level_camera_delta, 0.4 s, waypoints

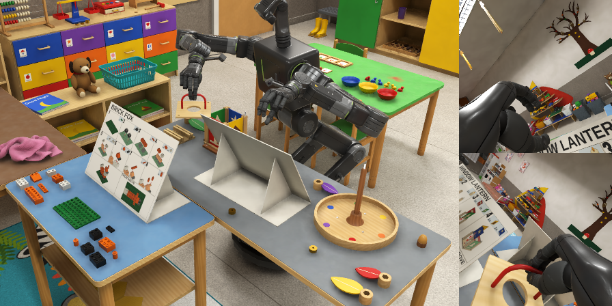R -130 804 1808, -8 89 -44, -17 -45 -88, 0, tips 15 40 124, 24 50 125, 7 49 126, -10 41 60, -22 41 54. L 130 741 1509, -41 64 -65, 35 77 54, 46, tips 15 -16 124, 24 -77 125, 6 -77 125, -10 -41 66, -22 -39 60. Base. Camera 1812, 1 51 86, 100 -2 0

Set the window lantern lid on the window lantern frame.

R573487554506558497500t500505498i499498500m500497499r500500500l500500500 L500499500500500500499t500500500i500499500m500499500r500500500l500500500 B500500500
